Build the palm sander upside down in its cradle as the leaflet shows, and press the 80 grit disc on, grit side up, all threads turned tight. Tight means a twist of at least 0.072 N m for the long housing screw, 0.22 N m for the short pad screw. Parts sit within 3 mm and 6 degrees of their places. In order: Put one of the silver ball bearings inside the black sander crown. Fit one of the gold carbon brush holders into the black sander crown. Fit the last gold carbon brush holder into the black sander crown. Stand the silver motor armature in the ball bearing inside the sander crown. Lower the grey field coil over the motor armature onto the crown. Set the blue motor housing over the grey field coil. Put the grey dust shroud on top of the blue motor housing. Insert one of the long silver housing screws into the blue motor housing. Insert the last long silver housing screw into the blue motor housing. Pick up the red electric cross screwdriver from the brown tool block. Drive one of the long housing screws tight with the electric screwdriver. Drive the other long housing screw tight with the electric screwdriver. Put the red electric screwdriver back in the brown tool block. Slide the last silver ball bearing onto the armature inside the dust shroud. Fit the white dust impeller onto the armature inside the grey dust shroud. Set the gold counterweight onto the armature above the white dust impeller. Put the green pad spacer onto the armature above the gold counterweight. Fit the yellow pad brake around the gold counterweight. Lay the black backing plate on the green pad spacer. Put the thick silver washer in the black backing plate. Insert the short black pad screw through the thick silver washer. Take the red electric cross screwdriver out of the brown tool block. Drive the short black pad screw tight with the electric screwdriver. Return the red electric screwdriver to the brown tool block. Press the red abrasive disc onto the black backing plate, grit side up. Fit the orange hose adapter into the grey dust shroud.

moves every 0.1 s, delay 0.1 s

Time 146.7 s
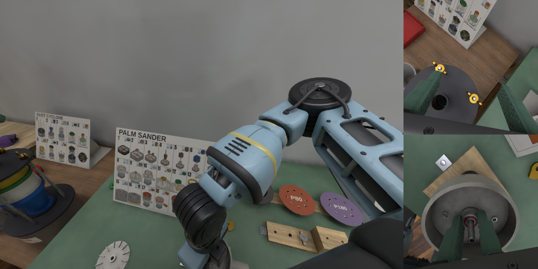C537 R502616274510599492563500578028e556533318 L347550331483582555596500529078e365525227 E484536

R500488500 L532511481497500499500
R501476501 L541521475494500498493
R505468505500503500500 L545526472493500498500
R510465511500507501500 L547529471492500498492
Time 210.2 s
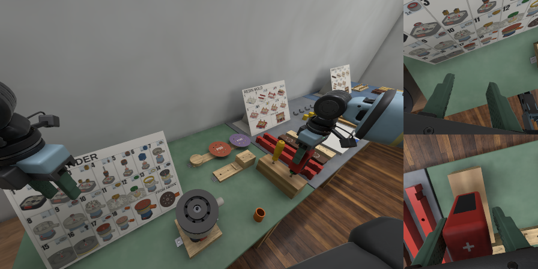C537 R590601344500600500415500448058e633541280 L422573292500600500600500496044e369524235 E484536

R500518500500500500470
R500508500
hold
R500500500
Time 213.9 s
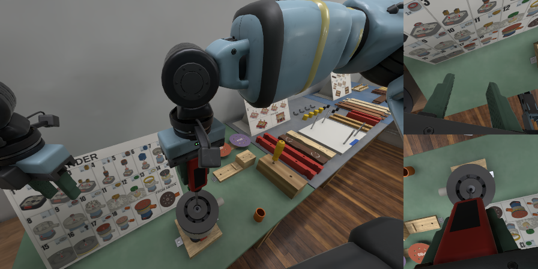C537 R493567300500600500414500448042e570502306 L422573292500600500600500496044e369524235 E484536

R500507500
R499505500
R499505500
R500506500
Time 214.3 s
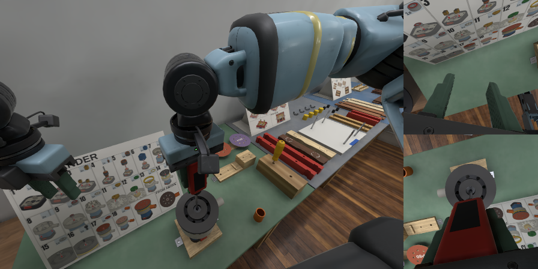C537 R493570299500600500414500448042e569503307 L422573292500600500600500496044e369524235 E484536

R500508501
R500511501
R501513501
R501514501
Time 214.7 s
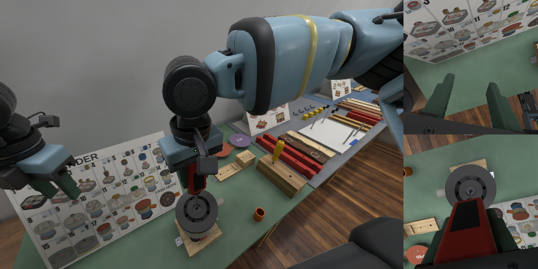C537 R493570300500600500414500448042e569504308 L421574292500600500600500496044e369524236 E484536

R501515501
hold
hold
hold
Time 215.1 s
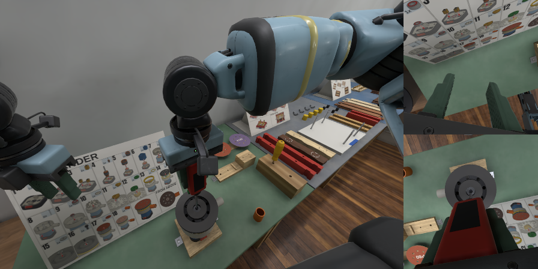C537 R493570300500600500414500448042e569504308 L421574292500600500600500496044e369524236 E484536

hold
hold
hold
hold
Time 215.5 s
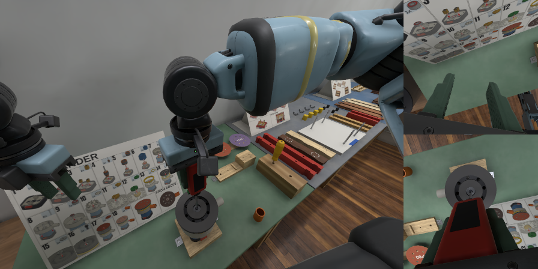C537 R493570300500600500414500448042e569504308 L421574292500600500600500496044e369524236 E484536

R500515501
R499517500
R498519500
R497520499
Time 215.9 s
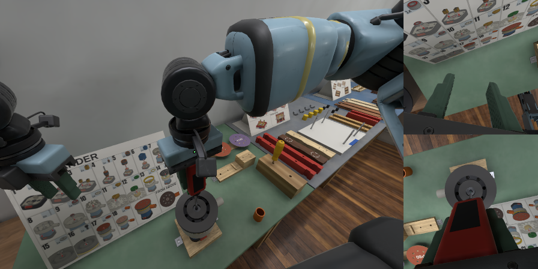C537 R492571300501600501414501448042e568504308 L421573292500600500600500496044e369524236 E484536

R497520499
R497519499
hold
hold
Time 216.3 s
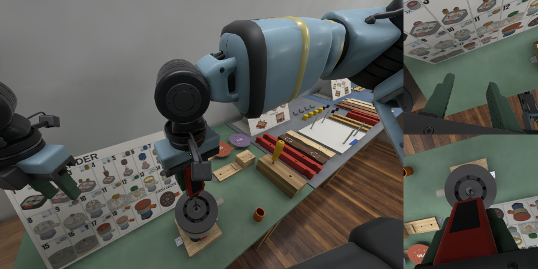C537 R492571299502600502414503448042e566503308 L421574292500600500600500496044e369524236 E484536

hold
R499521500
R498523500
hold
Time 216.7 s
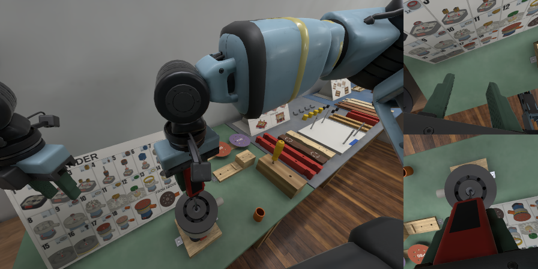C537 R492571299502600502414503448042e565503308 L421573292500600500600500496044e369524236 E484536

R499523500
R499523501
hold
hold
